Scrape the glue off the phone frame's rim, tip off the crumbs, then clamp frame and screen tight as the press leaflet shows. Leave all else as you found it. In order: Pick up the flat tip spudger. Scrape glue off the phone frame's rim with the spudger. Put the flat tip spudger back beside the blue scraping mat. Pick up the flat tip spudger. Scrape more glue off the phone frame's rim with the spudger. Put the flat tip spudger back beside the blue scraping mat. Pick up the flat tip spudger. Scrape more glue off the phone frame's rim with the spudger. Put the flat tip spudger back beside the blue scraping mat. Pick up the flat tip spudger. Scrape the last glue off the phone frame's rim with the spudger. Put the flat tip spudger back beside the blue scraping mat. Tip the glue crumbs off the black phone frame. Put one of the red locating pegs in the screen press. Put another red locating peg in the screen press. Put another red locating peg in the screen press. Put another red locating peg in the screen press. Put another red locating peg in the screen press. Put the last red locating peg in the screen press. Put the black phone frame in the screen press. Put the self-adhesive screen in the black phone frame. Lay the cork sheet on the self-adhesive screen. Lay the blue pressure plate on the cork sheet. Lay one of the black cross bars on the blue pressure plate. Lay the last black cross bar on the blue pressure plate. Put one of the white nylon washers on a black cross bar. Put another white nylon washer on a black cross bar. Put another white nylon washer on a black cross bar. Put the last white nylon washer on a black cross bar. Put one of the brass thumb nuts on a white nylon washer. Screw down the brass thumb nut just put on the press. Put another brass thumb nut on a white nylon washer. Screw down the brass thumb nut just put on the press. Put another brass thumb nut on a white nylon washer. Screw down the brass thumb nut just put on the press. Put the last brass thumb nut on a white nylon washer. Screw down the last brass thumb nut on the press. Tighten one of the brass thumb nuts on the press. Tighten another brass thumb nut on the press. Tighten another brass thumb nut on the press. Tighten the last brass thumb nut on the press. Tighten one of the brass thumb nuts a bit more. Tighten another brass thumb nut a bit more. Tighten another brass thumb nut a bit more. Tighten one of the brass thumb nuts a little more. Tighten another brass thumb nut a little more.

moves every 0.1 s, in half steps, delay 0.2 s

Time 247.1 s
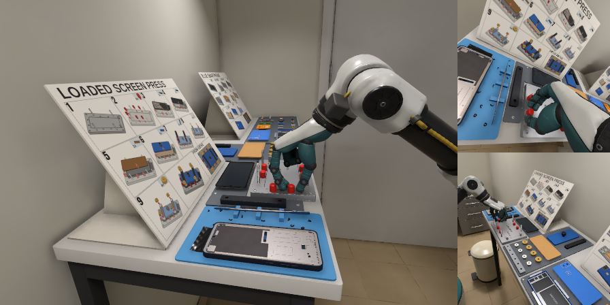C518 R529555358500600500417500555018t515530625i524563626m507563625r490542558l478541552e615548328

Rr500500502l501499503
Rr500500502l500500502
Rr500500502
Rr500500502l500500501
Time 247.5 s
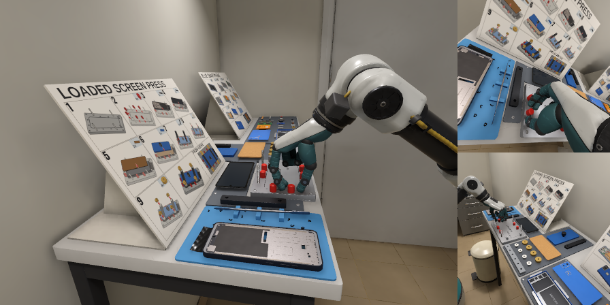C518 R529555358500600500417500555020t515529624i524564626m507564625r490541563l479539558e615548328

R502492496t500495500i499505500m500505500r500500502
R499474493500496500500t500494500i499506500m500506500r500500502
R498452489500488500500
R492446480500478500500t500486500i500514500m500514500
R489454470500468500500t500495500i500504500m500504500
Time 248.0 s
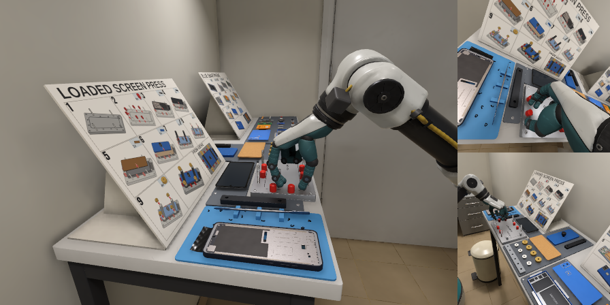C518 R528552358500600500415500553029t515525624i523569626m507569625r490541565l478539559e614548328

R484468465500462500500t500486500i500513500m499513500
R486478467500462500500t500497500i500503500m499503500
R487486471500462500500t500486500i500514500m500514500
R487492474500462500500t500485500i500515500m500515500
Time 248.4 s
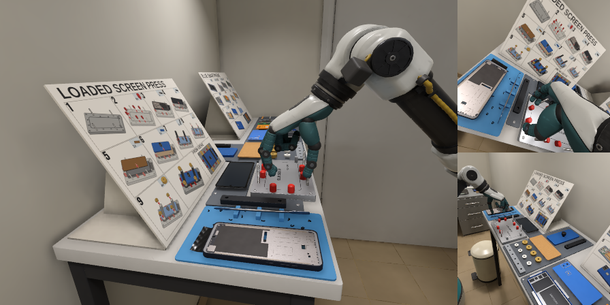C518 R525544352500600500405500533052t515513625i523580626m506581626r490541566l478539559e609544328

R488496475500462500500i500513499
R488498475500462500500
R488498473500460500500
R488498473499460501500
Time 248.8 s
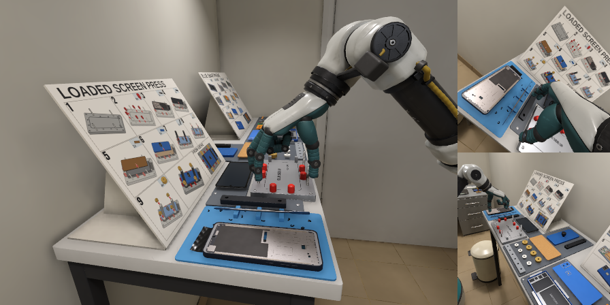C518 R522543347500600500400500505083t515498625i523596626m506596626r490541566l478539559e607543329

R487498474499462501500
R488498475500462500500
R487498474500462500500
R487498474500462500500
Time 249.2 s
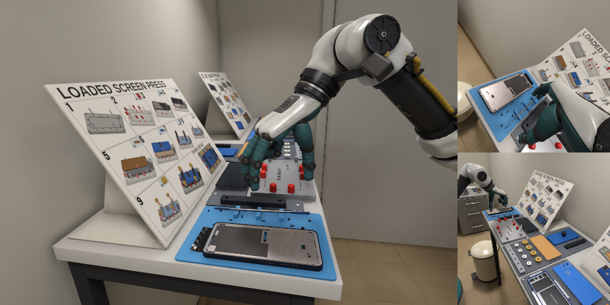C518 R519544342500600500403500477085t515497625i523596625m506597626r490541566l478539559e605541332

R487498474499462501500
R488496473499462501500
R490498474500462500500
R487498474501460501500
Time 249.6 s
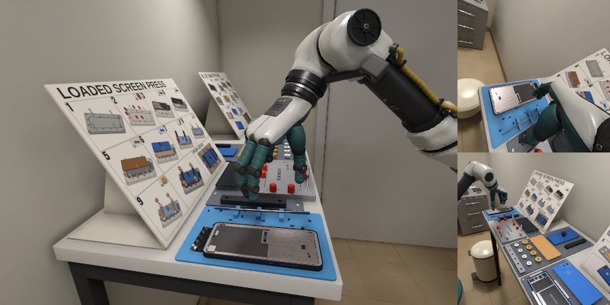C518 R516544337500600500413500451085t515497625i523596625m506597626r490541566l478539559e601537333

R487498474500462500500
R487498474500462500500
R488498475500462500500
R490498474500460500500
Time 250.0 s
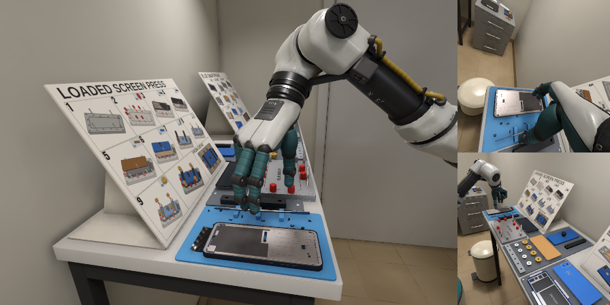C518 R513544332500600500430500429085t515497625i523596625m506597626r490541566l478539559e597532333

R490496474499462501500
R488496475499464501500
R491498478500468500500
R492498480500474500500
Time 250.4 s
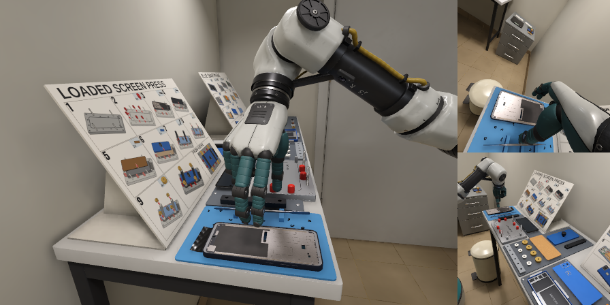C518 R511545327500600500453500412085t515497625i523596625m506597626r490541566l478539559e591525332

R495498486500480500500
R496496490501484501500
R498496491501488501500
R498496491500490500500
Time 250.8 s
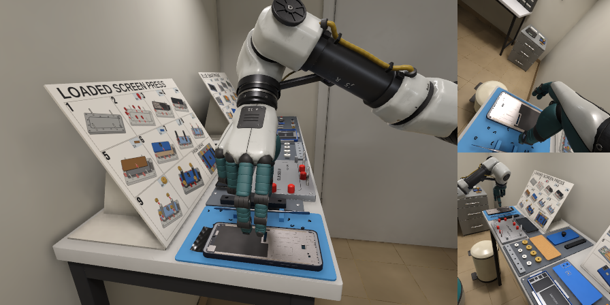C518 R509545323500600500470500405085t515497625i523596625m506597626r490541566l478539559e587519330

R499496493500492500500
hold
hold
hold
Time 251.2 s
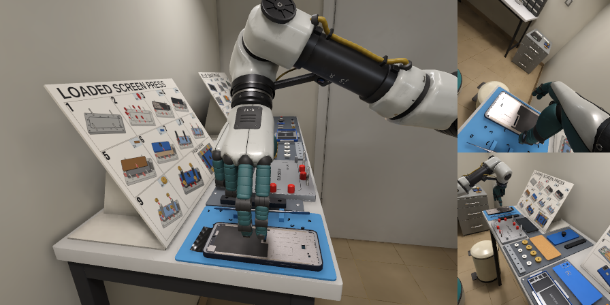C518 R508545322500600500476500403085t515497625i523596625m506597626r490541566l478539559e585515329

Rm500499500
Rt500498499i498503500m499484497
Rt500495499i495506500m499460481
Rt500492499i493508499m500454463
Rt501493499i494505499m501467455
hold
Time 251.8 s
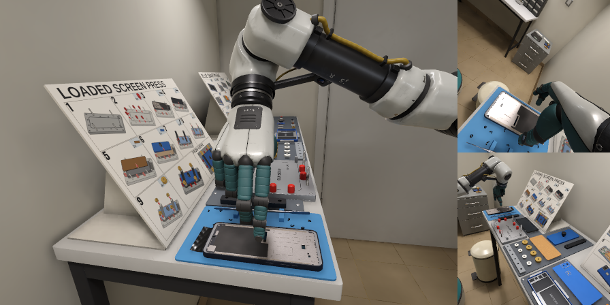C518 R508545322500600500476500403075t515494624i520602625m505566614r490541566l478539559e585515329

hold
Rt500499500m500499496
Rm500500498
R504508499t500506502i500498501
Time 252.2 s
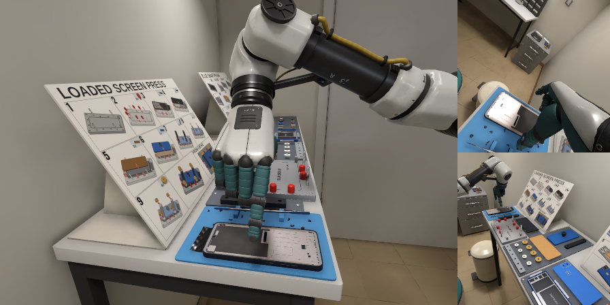C518 R508545322500600500476500403071t515488623i515605624m506543575r490541566l478539559e585515329

R506528500t500513503i500493502m500500498r500500499l501500499
R508542500t500505501i500496501m499500500r500500501l501500500
R508544500t500503500i500496501m500500501r500500501
R506536500t500500499i500500499m500500501
R506526500
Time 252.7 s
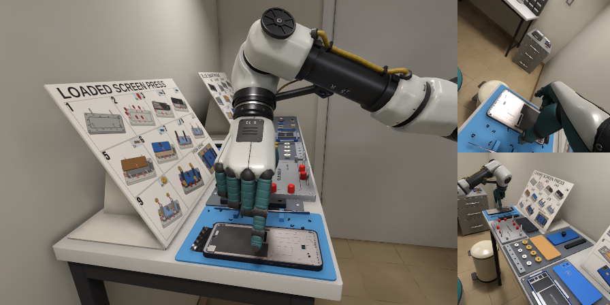C518 R508550322500600500476500403058t515497625i515597626m506543574r490541565l479539559e586518329

R504518499
R503512497
R501506499
Rt500502500i500507498
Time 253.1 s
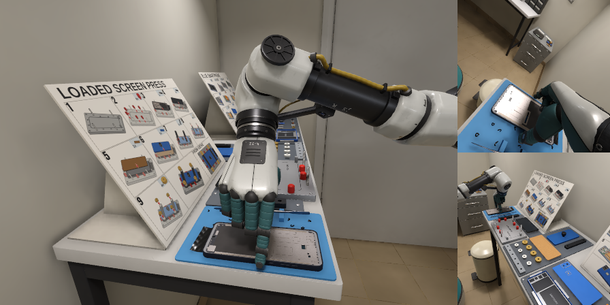C518 R509557323500600500476500403056t516497624i516593627m506543575r490541566l479539559e587520329

Rt500508501i500501500m500500498r500500498l500500499
Rt500512501i500496501m500500497r500500497l500500497
R503498497t500516501i500489501m500500497r500500497
Rt500514500i500488501m500500497r500500497l501500497
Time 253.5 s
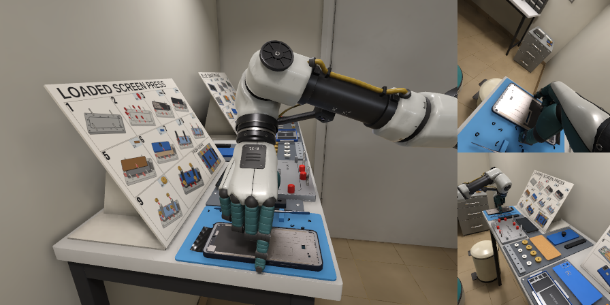C518 R509558323500600500476500403054t516500625i516594627m506543574r490541566l479539559e588520329

Rt500513500i500488501m500500497r500500497
Rt500514500i500488501m500500497r500500497l500500498
Rm500500497r500500497l500500498
Rm500500497l500500498
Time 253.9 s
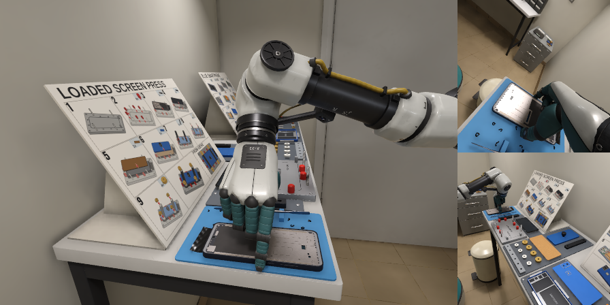C518 R509558323500600500476500403047t515506625i515592627m506544570r490540562l479540556e588521329

Rm500500497r500501497l500501498
hold
Rm500500497l500501498
Rm500501498r499501499
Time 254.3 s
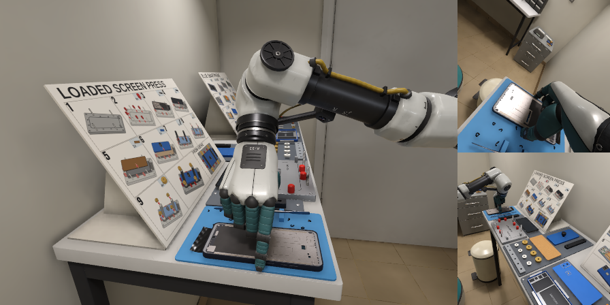C518 R509558323500600500476500403046t515506625i515592627m506544566r490540559l479540553e588521329

hold
R501486499
R503462500m500501499r500501499l500501500
R505432509500502500500
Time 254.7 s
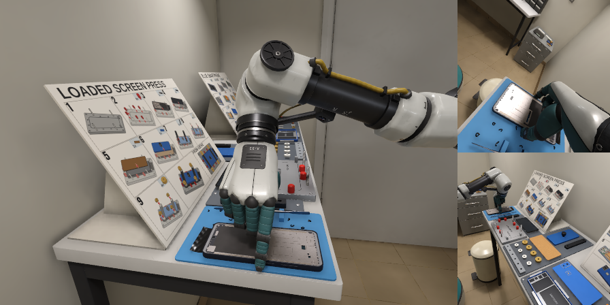C518 R509558323500600500476500403047t515506625i515592627m506544563r490542557l478541551e588521329

R510414520500508500500
R514424533500518500500
R518450543499530499500
R519476545499536499500
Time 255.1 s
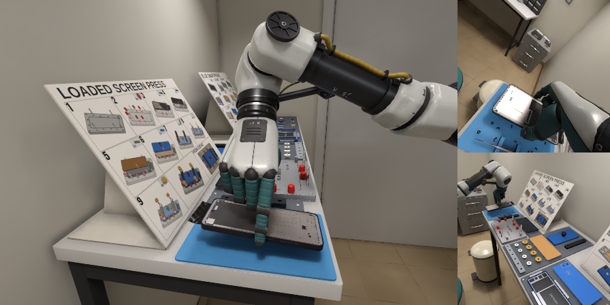C518 R510547325500600500474500403047t515506625i515592627m506545563r490542556l478542551e587519331

R518490543499538499500
R518494543499538499500
R518496543499540499500
R517496542497540500500
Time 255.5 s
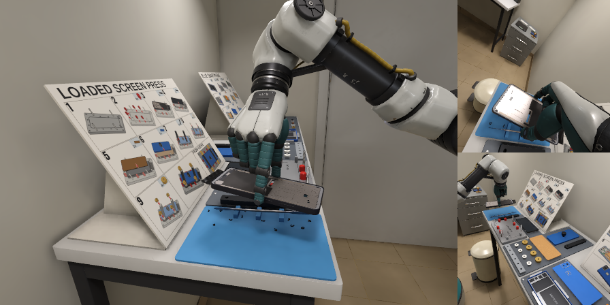C518 R513541334501600499452500412047t515506625i515592627m506545562r490542556l478542551e591524338

R517496542499538499500
R517496545499538499500
R518496543499538499500
R518496543499538499500
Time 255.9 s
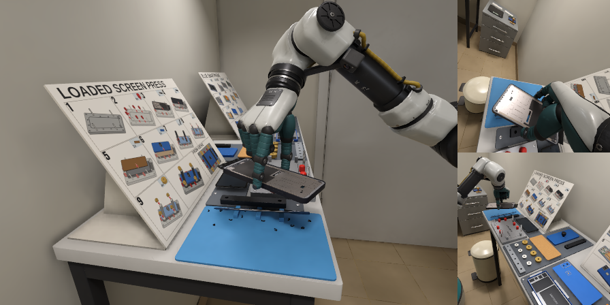C518 R517541344501600497429499430047t515506625i515592627m506545562r490542556l478542551e598530345

R518496543500540500500
R518496543500540500500
R518498540499538499500
R517496542499538499500t502513500r500501499
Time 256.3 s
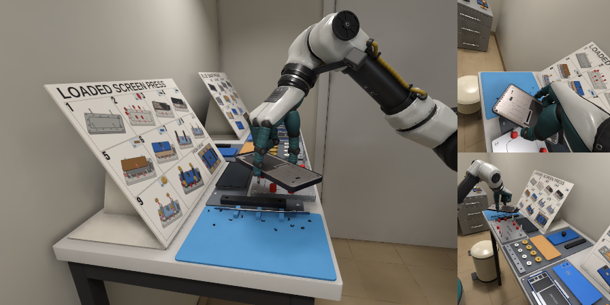C518 R520541353501600496412499453047t515506625i515592627m506545562r490542556l478542551e605534351

R517496542499538499500
R518496543499540499500
R518496543499540499500
R518496543500538500500
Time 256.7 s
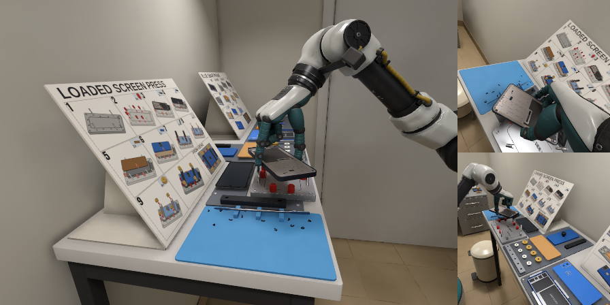C518 R523541362500600495402499479047t516506625i515592627m506545562r490543556l478542551e611536356

R518498543500538500500
R518506543499536499500
R517518542499532499500t500513499
R516530535500524497500
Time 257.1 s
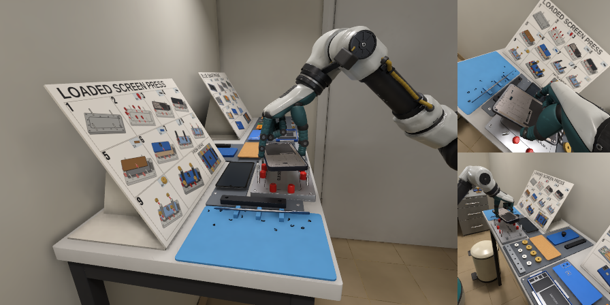C518 R527541372499600493400500508047t516506625i515592627m506545562r490543556l478542551e616537360

R512536522501512499500
R508530512t500514499i501486500
R504518504
R501504501
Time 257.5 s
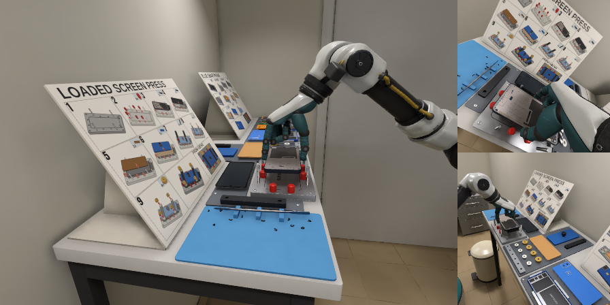C518 R529547379499600493403501525047t516507625i515592627m506545562r490543556l478542551e621539363

hold
hold
hold
hold
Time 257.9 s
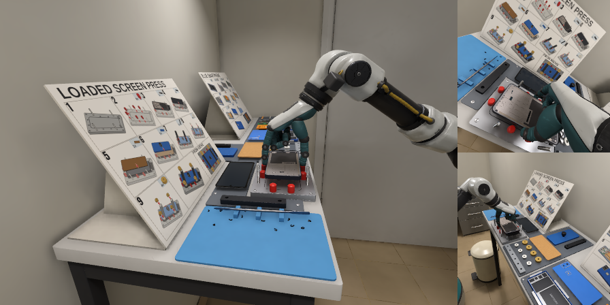C518 R530550381499600493403501525047t515506625i515591627m506545562r490543556l478542551e622540363

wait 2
R502496496
R502498496
R502502496497500500500
R500504497
R501506499
R502506496
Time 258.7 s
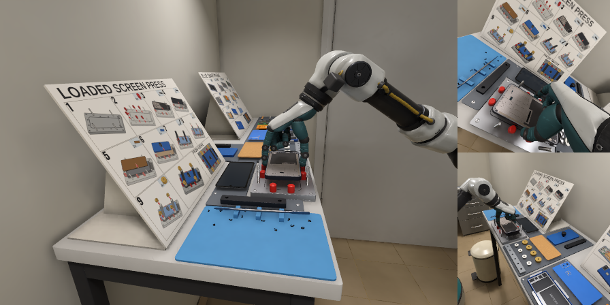C518 R530550380499600493403501525047t515506625i515591627m506545562r490543556l478542551e622540363

R503506497
R501504499
R501506499
R500506497
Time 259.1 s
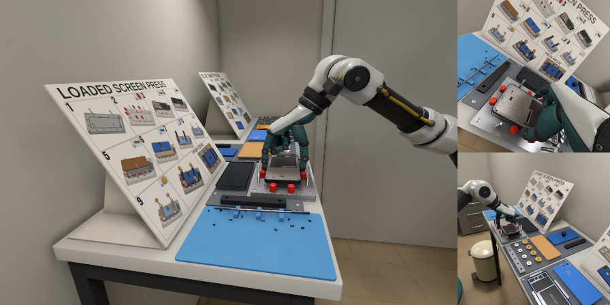C518 R530553380499600492403501525047t515506625i515591627m506545562r490543556l478542551e623540363

R501506499
R501504499
R501504499t500508500i500493501
Rt501500500i500499500
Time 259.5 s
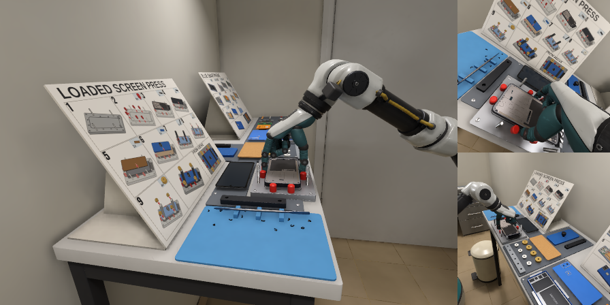C518 R529555380499600492403501525047t515506625i515591627m506545562r490543556l478542551e624541362

R503496497t500498500i500502500
Rt500498500i500502500
hold
hold
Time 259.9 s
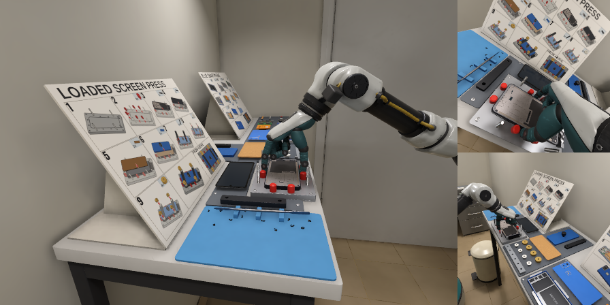C518 R530556380499600492403501525049t515505625i515593627m506545562r490543556l478542551e624541362

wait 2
R497476500503500500500i500499500
R489456502t500498500i500500499m500498512r500497510l501497509
R464448506506500500500
R442456510510500502500t500503500i500495499
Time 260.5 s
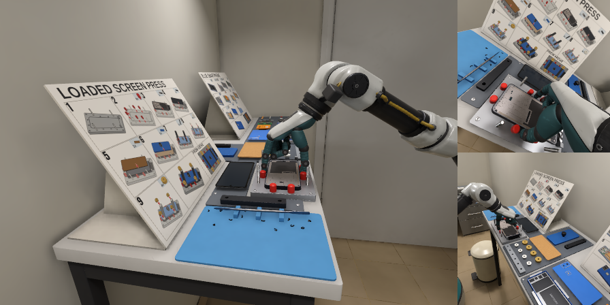C518 R529554380499600493403501525051t515504625i515594627m506545562r490543556l478542551e623541362

R423464514510498502500t500503500i500497500r500500503
R416474518510498502500t500509500i500492500
R416486521t500501500i500498500
R424502518t500505500i500494500m500500498r500500498l500500498
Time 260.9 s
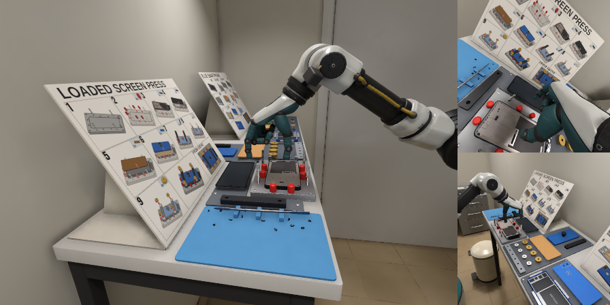C518 R518546383499600498403499524047t515505625i515590626m506543574r490540566l479539560e609535357

R451520512m500501500r500499500l500500499
R479530503t500502500m500500501r500500501
R496524501t500503500i500496500m500500501r500500501l500500501
R501510499t500502500i500497500
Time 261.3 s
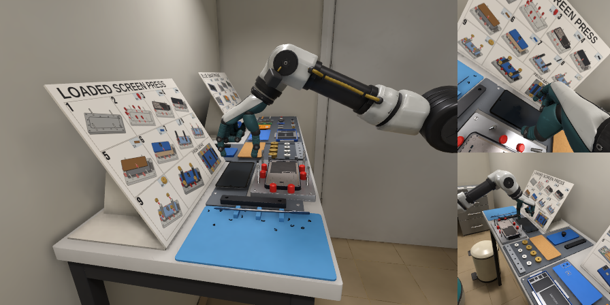C518 R503546387499600500403499524038t515510625i515584626m506544573r490540565l479539559e596524352

R501502499t500509499i500491499m500500497r500500498l501501498
Rt500501500i500498500m500500499r500501500l501500500
Rt500499500i500502500m500500501r500500501
Rr500500501
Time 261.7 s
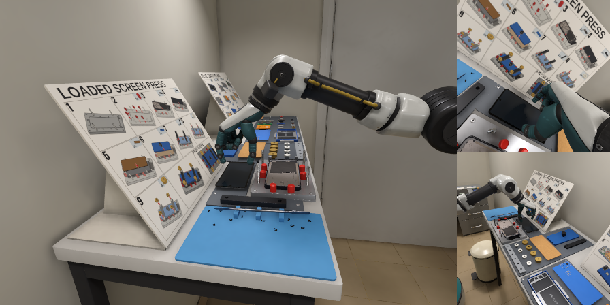C518 R502550387498600500403498524032t515514625i515579626m506544574r490540566l479539559e596524352

Rm500500501
hold
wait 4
R503512494
R503526494501498501500
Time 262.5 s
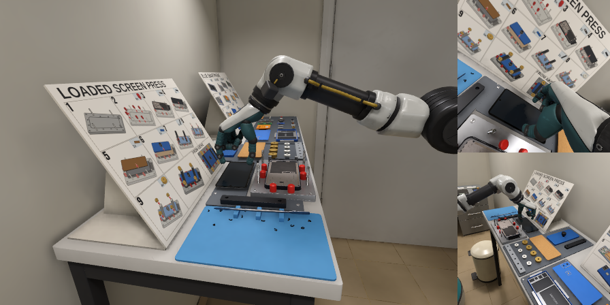C518 R502550387498600500403498524034t515513625i515580626m506544574r490540566l479539560e596524352

R503528494
R503516497
R503506497
hold
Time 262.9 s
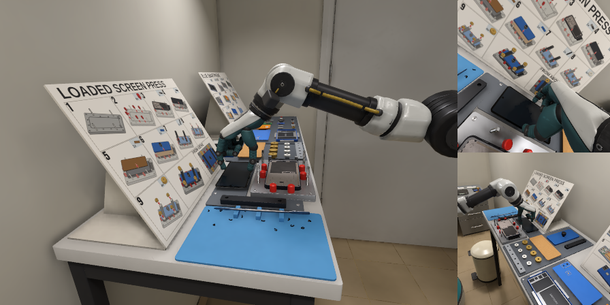C518 R502555387498600501403498523034t515513625i515581626m506544574r490540566l479539560e598526351

hold
R502498496
R502500496i500499500
hold
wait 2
